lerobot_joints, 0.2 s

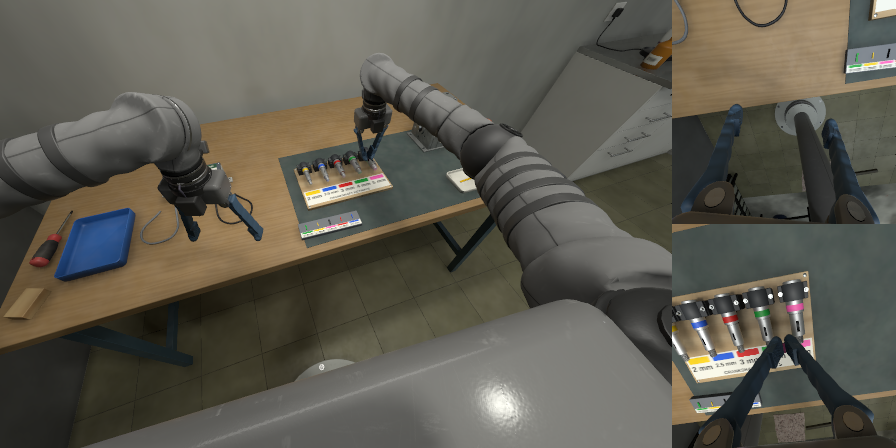R joints 75 27 -67 53 104 -113 55, 703 -290 88, 6 -2 -100, 7 -100 2, 3. L joints 87 40 -83 118 129 -117 103, 440 135 161, 0 0 -100, -25 -97 0, 124. Camera 91 -19 596, 58 -15 -80, -26 -97 0
{"right_j1.pos": 75.2, "right_j2.pos": 27.4, "right_j3.pos": -66.6, "right_j4.pos": 53.1, "right_j5.pos": 104.5, "right_j6.pos": -112.8, "right_j7.pos": 55.0, "right_grip.pos": 3, "left_j1.pos": 86.5, "left_j2.pos": 40.0, "left_j3.pos": -83.1, "left_j4.pos": 118.1, "left_j5.pos": 129.1, "left_j6.pos": -117.3, "left_j7.pos": 103.1, "left_grip.pos": 100}

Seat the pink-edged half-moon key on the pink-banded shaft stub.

{"right_j1.pos": 76.2, "right_j2.pos": 24.5, "right_j3.pos": -65.6, "right_j4.pos": 43.2, "right_j5.pos": 99.7, "right_j6.pos": -108.4, "right_j7.pos": 45.9, "right_grip.pos": 0, "left_j1.pos": 86.5, "left_j2.pos": 40.0, "left_j3.pos": -83.1, "left_j4.pos": 118.1, "left_j5.pos": 129.1, "left_j6.pos": -117.2, "left_j7.pos": 103.0, "left_grip.pos": 100}
